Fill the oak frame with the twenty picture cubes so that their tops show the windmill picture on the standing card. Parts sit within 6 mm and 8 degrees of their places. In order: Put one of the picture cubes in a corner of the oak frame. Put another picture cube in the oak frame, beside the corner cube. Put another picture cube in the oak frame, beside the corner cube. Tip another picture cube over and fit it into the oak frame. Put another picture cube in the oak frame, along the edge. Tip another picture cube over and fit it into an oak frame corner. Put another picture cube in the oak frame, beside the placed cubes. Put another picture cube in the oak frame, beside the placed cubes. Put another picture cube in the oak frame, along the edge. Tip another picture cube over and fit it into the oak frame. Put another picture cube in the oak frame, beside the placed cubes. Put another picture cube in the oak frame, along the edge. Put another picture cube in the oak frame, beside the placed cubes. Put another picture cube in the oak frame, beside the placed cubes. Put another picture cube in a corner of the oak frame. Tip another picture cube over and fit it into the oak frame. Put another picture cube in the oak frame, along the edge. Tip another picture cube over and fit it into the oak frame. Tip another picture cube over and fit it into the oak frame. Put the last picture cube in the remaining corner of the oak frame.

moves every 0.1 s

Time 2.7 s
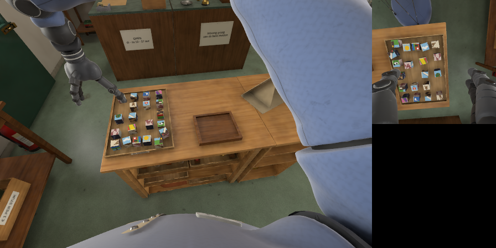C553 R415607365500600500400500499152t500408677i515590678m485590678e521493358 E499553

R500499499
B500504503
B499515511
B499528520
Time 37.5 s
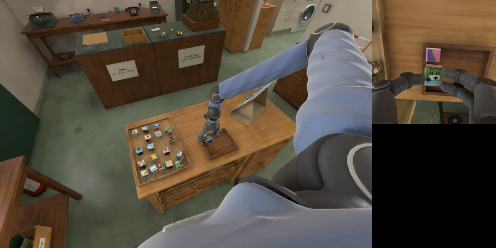C550 R542710395500600500593500538032t500471659i515525660m485525660e622551381 E472550

hold
Ri500495499
hold
hold
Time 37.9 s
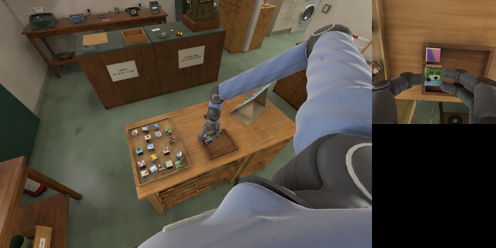C550 R541711395500600500593500538032t500471659i515525661m485525661e622552381 E472550

hold
R499498499
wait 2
R499503499
R498509500e499513500
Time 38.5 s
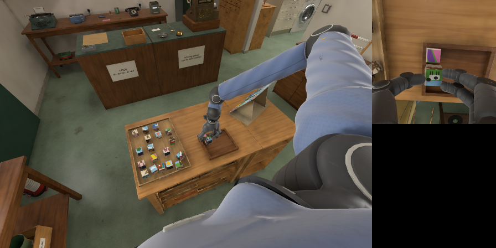C550 R541712396500600500593500538032t500471659i515525661m485525661e621552381 E472550

R499513500e501520498
R500516498e504523496
R500515499e505522495
R500513498e504521495
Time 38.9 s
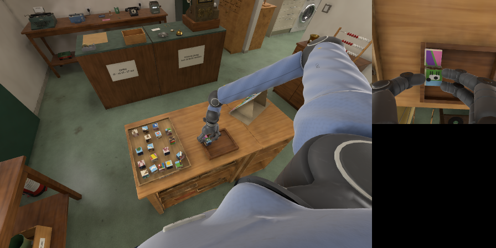C550 R541719396500600500593500538032t500471659i515525661m485525661e622560380 E472550

R499510499e503517496
R498508500e502514497
R497504500
R496501500
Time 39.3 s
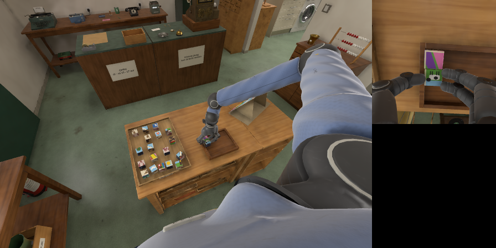C550 R540722396500600500593500538032t500471659i515525661m485525661e622566379 E472550

hold
R499499499
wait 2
Rt500504498i500498499m500497498
Rt500501500i500499500m500499500
Rt500498500i500502500m500502500
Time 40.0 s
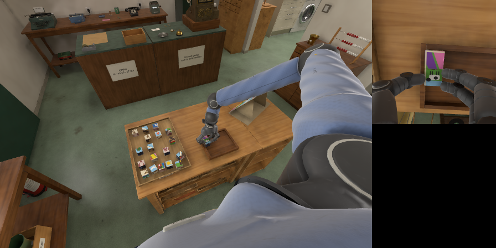C550 R540722396500600500593500538032t500471659i515525661m485525660e622566380 E472550

Rt500497500i500503500m500503500
Rt500495500i500505500m500505500
Rt500495500i500507500m500507500
Rt500497500
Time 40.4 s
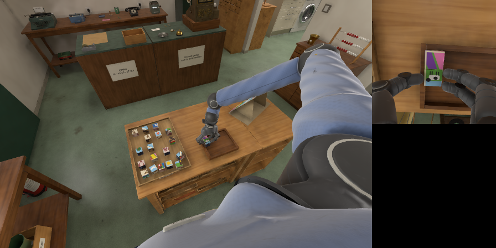C550 R540722396500600500593500538041t500466659i515529661m485529660e622566379 E472550

Rt500499500
Rt500501500
hold
R500495499
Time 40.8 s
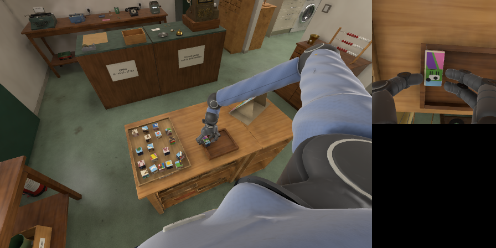C550 R540722396500600500593500538045t500466659i515533661m485533661e622566379 E472550

R500491499
R499485498i500500499
R497478498
R491477497
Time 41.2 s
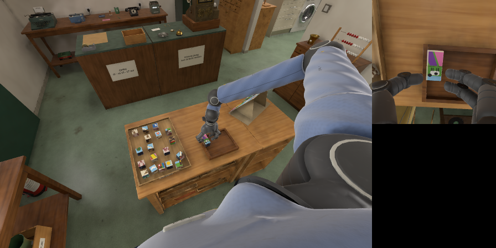C550 R539715396500600500593500538044t500466659i515533660m485533661e624563379 E472550

R482482493
R470489490500499499500
R459495487500498500500e466502518
R450498483500498500500e460505520
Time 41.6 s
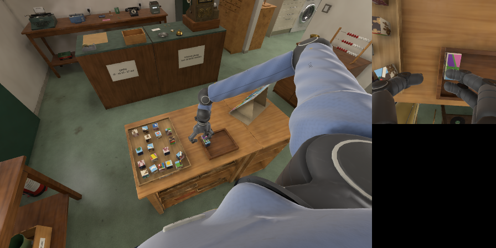C550 R524711392500600500592500540044t500466659i515533660m485533661e616562384 E472550

R444498481500498500500e453510520
R442499480500497500500e448512519
R441499480500497500500e447509518
R441498480500498500500
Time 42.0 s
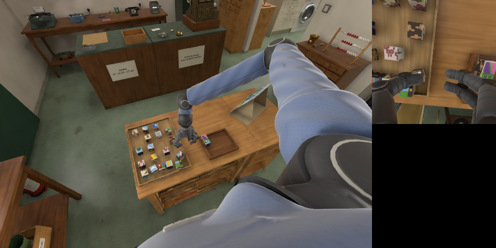C550 R499711383500600500590500543044t500466659i515533660m485533661e593566392 E472550

R440498480500498500500
R441499480500498500500
R441499480500497500500
R442501481e444508505
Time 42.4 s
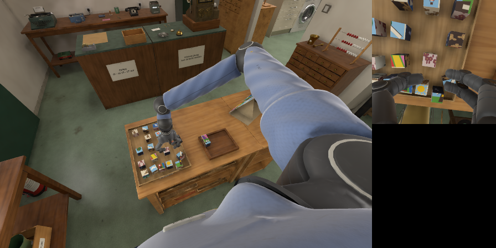C550 R473711375500600500589500546044t500466659i515533660m485533661e567571397 E472550

R444506481500498500500
R450510484500498500500
R460513486500498501500
R473512490
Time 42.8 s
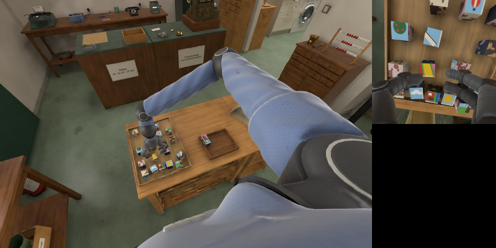C550 R453717369500600499587500549044t500466659i515533660m485533661e545577397 E472550

R486508495
R494504497
R498501498
hold
hold
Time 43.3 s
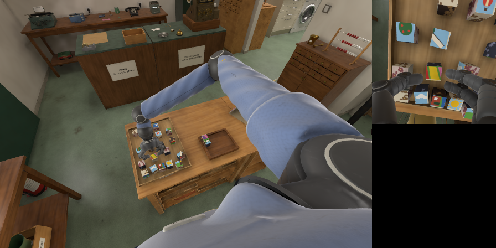C550 R450719368500600500587500549044t500466659i515533660m485533661e541579396 E472550

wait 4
R501499498
hold
R500499499
hold
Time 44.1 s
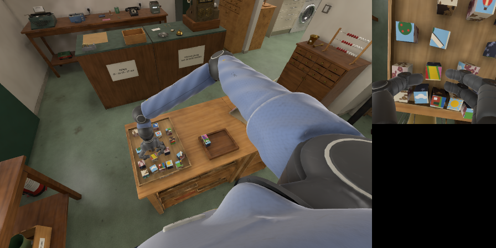C550 R451719368500600500587500549044t500466659i515533660m485533661e541579396 E472550

R499500499
R499507499
R499514499
R499513499
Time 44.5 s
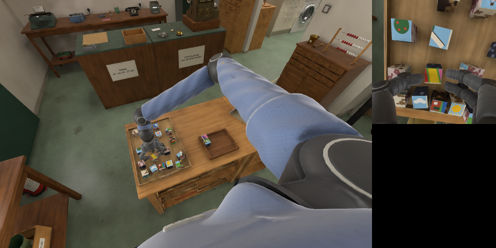C550 R450723368500600500587500549044t500466659i515533660m485533661e541581395 E472550

R499507498
R500503498
hold
hold
hold
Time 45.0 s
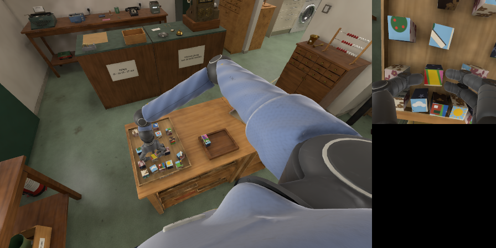C550 R450725368500600500587500549044t500466659i515533660m485533661e540583395 E472550

Rt500510500i500492500m500491500
Rt500512500i500488500m500488500
Rt500501499i500499500m500499499
Rt500500498i500500499m500500498
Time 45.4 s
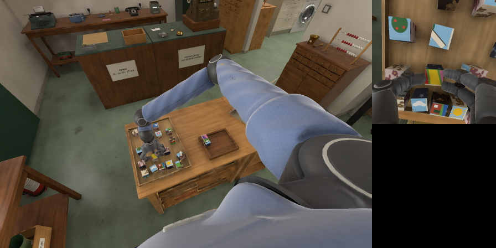C550 R450725368500600500587500549034t500471659i515528660m485528661e540583395 E472550

Rt500501498m500500498
Rt500503499i500498499m500498499
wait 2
Rm500498500
hold
R500496499
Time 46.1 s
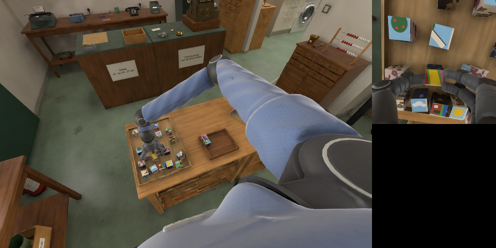C550 R450725368500600500587500549033t500472658i515528659m485527659e540583395 E472550

R500491499t500503499
R500482499
R501471499500502500500t500503499i500498500m500497499
R507468502500508499500t500504499i500497499
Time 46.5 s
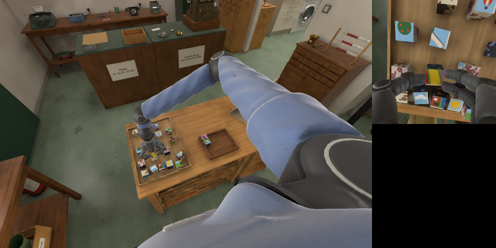C550 R451717368499600500588501548032t500473658i515527660m485527660e542579396 E472550

R516472505500515499500m500496499e520483505
R525481509500524500500t500505498i500496499
R533489514500533500500m500495499
R540496516500539500500t500506497i500495498m500495498
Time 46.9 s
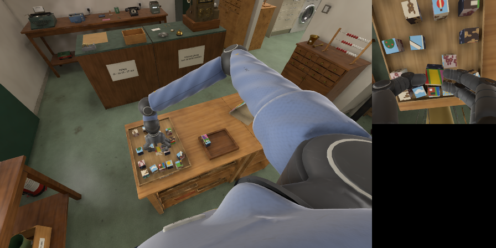C550 R462709373499600500599500513032t500473659i515527660m485527660e556574397 E472550

R544499517500542499500
R544499517500543500500
R545499518500544500500e551501492
R545498518500544500500e548500490
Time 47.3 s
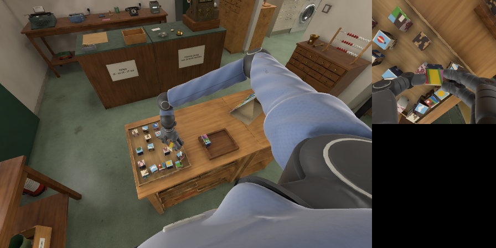C550 R481709381500600500586501449032t500473659i515527660m485527660e578576394 E472550

R545498518500544499500e548499489
R545499518500545500500e547499487
R544499518500545500500
R545499518500543500500
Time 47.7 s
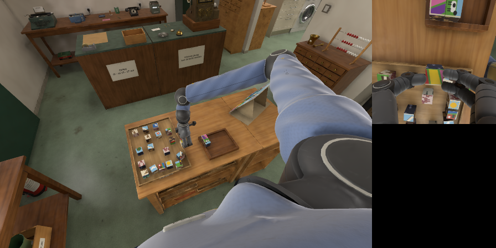C550 R501709390500600500533500405032t500473659i515527660m485527660e599575389 E472550

R545498518500543500500
R546498518500544500500
R544498518500544500500e537497482
R545499517500544500500e534496482
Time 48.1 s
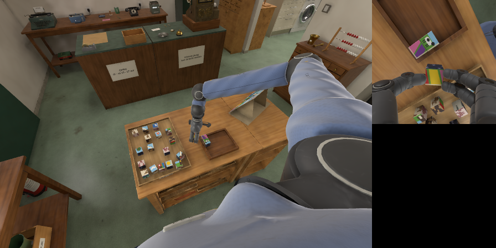C550 R521709398500600500466500406032t500473659i515527660m485527660e617575381 E472550

R545498518500544500500e533494482
R542498517500541500500
R536499514500536500500
R528500511501528500500
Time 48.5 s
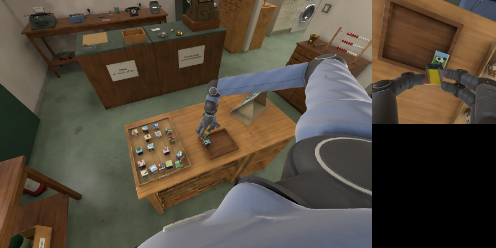C550 R540709406500600500417500444032t500473659i515527660m485527660e630572373 E472550

R520500508501520499500
R511500504500511499500
R503501500500504500500
R500500499
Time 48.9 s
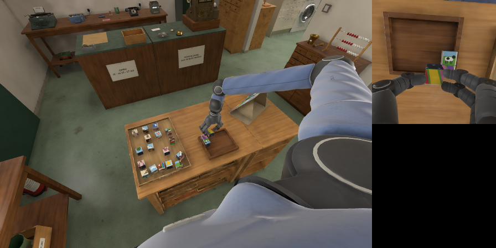C550 R546710409500600500407500462032t500473659i515527660m485527660e634572371 E472550

hold
hold
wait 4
R499498498
hold
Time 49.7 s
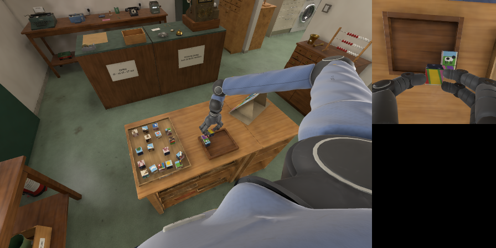C550 R545710409500600500407500462032t500473659i515527660m485527660e634572370 E472550

hold
R499499499
hold
R500503499
R501508499
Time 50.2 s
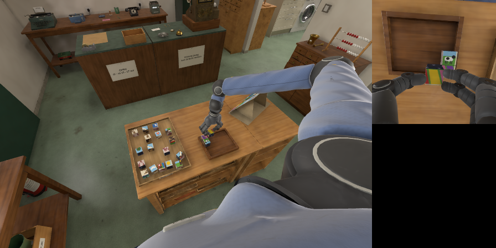C550 R545711409500600500407500462032t500473659i515527660m485527660e633573371 E472550

R501512499
R500515499501501501500
R500515499
R500513498e495504502
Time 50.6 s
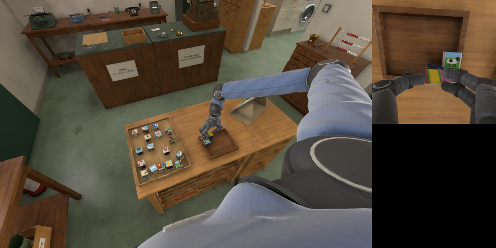C550 R546718409499600500407500463032t500473659i515527660m485527660e632576371 E472550

R498508499
R498505500
R497502499
R497500499
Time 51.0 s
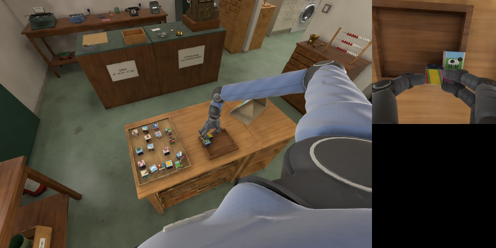C550 R545721409499600501407500463032t500473659i515527660m485527660e631577372 E472550

hold
Ri500496499m500495498
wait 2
Rt500504498i500498499m500497499
Rt500499500i500499500m500499500
Rt500498500i500502500m500502500
Rt500497500i500503500m500503500
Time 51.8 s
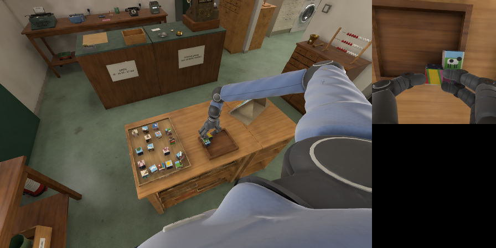C550 R545721409499600501407499463033t500472659i515527659m485527660e630577372 E472550

Rt500496500i500505500m500505500
Rt500496500i500505500m500505500
Ri500505500m500505500
Ri500504501m500504501
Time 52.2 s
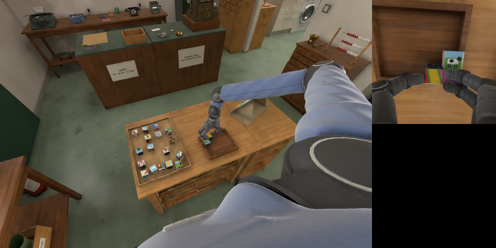C550 R545721409499600501407499463041t500467659i515531659m485531659e630577372 E472550

Ri500503501m500503501
hold
Ri500502501m500502501
R499498499
R499496499
R499492499
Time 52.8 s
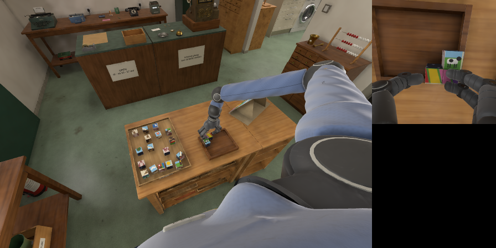C550 R545721409499600501407499463045t500467659i515534660m485534660e630577372 E472550

R499486499t500499500i500498500m500499500
R497478499
R490478497
R479484496
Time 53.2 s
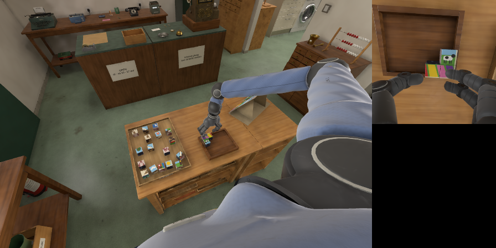C550 R543714409499600501407499463045t500466659i515533660m485533660e631574372 E472550

R467490496499500499500m500499500
R454496495
R446499494500501499500e459511522
R442499493e456510522
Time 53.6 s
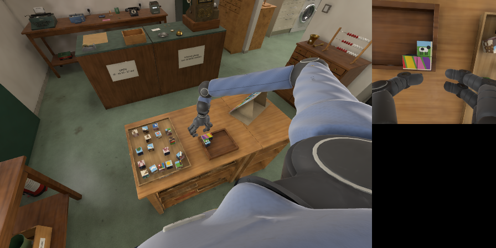C550 R524712407500600500407500464044t500466659i515532660m485533660e618578379 E472550

R439498492e452512521
R440499492500501500500e449512519
R441501492
R443505493
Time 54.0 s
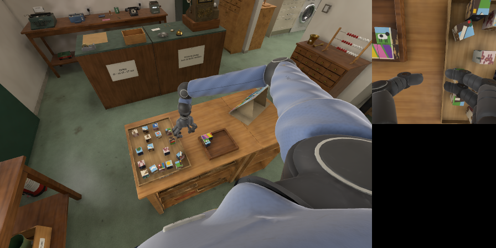C550 R498712404500600500406500465044t500466659i515532660m485532660e596583388 E472550

R449510493
R459513495500501500500
R471512496
R485508497
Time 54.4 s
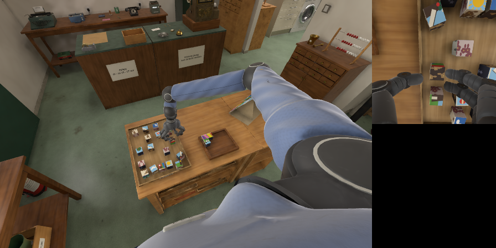C550 R480718402500600500406500466044t500466659i515532660m485532660e579589391 E472550

R493503497
R498500498
R499499499
hold
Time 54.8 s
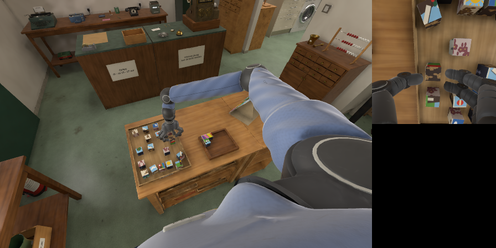C550 R478719402500600500406500465044t500466659i515532660m485532660e577591391 E472550

hold
hold
R500507500
R501515500e495506499
R500513499
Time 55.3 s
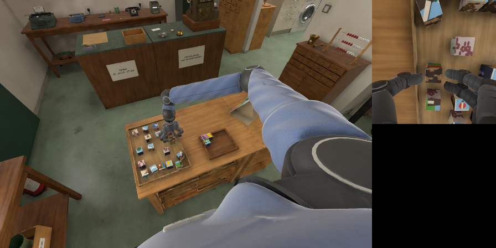C550 R478723402500600500406500466044t500466659i515532660m485532660e576592390 E472550

R500507499
R500502499
hold
hold
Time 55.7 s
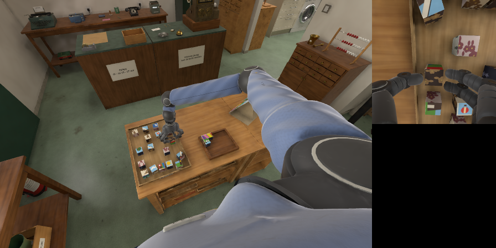C550 R478725402500600500406500465044t500466659i515532660m485532660e576593390 E472550

hold
Rt500510500i500492500m500491500
Rt500502500i500499500m500499500
Rt500504499i500498499m500498499
Rt500498500i500495500m500499500
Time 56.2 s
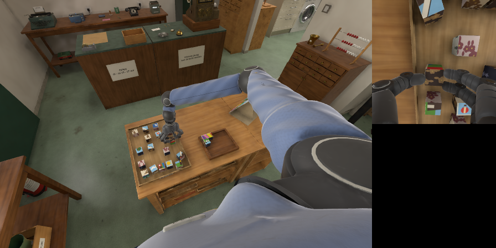C550 R478725402500600500406500465037t500470659i515529660m485529660e576593390 E472550

Ri500495500m500499500
Rm500500501
Rt500501500i500501500m500499500
Rt500503499i500499499m500498499
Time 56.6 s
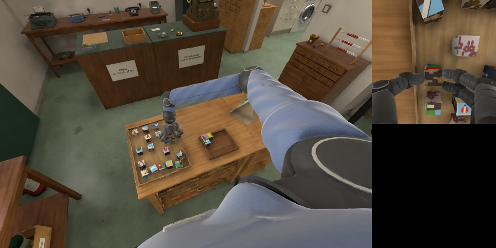C550 R478725402500600500406500465035t500469659i515525660m485528660e576593390 E472550

Rt500504499m500497499
Ri500497499m500497499
hold
Rt500503499
R499496498
R499492498t500504498i500496499m500498499
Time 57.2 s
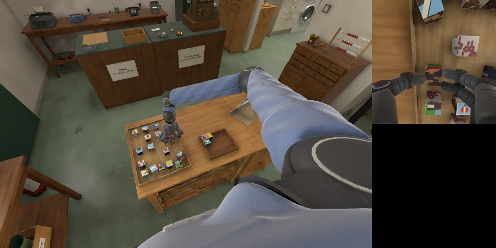C550 R478724402500600500406500465032t500471659i515526660m485526660e576592390 E472550

R501483499t500505498m500497499
R502471499500501500500i500495499
R506463498500504500500t500506498m500496499
R513461498500509499500i500494498
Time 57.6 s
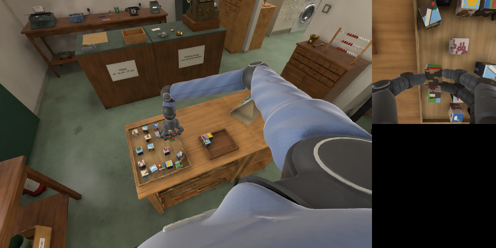C550 R479713402499600500405500468032t500471659i515526660m485526660e580587391 E472550

R520466497500514499500t500507498m500495499
R528474498500519500500e529484497
R534484498499523500500e530479497
R538493497499525500500e531484494
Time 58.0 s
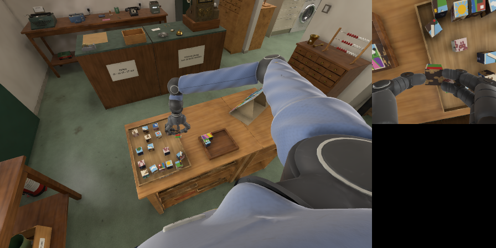C550 R491702402500600501400500496032t500471659i515526660m485526660e592579390 E472550

R538497496499526500500e534493490
R539499496499527500500e536498487
R538499497499526500500e536500485
R539499496497526501500e538498483
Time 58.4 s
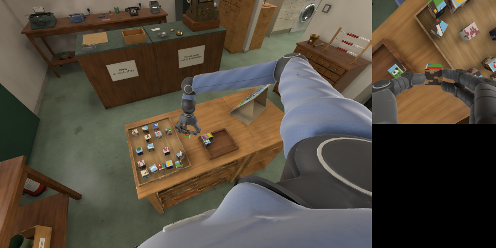C550 R508702401500600500407500536032t500472659i515526660m485526660e608577385 E472550

R539498497492526504500e544495479
R540498498486525509500
R542499499482526515500
R543500499481526520500
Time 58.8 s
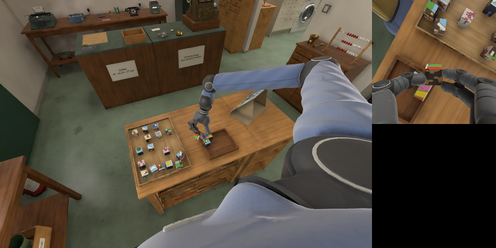C550 R523702400488598486425500566032t500472659i515526660m485526660e631575372 E472550

R541500499482525524500
R540499499484524526500
R538500498487523526500
R534501498491520524500
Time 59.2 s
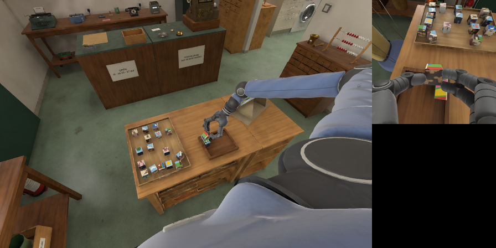C550 R541703399444579475460501591032t500472659i515526660m485526660e653571353 E472550

R530503497494518522500
R527505497496518520500
R526509497498517518500
R525512496499516516500
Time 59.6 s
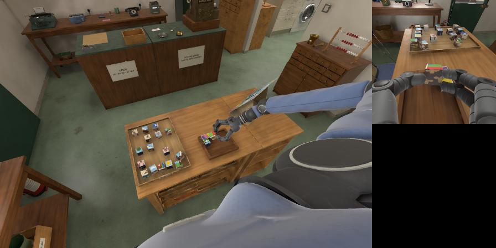C550 R553705399419558487485501599031t500472659i515525660m485526660e663569341 E472550

R523514495500515514500
R522517495501514512500
R518517496501513510500
R510513496501509506500
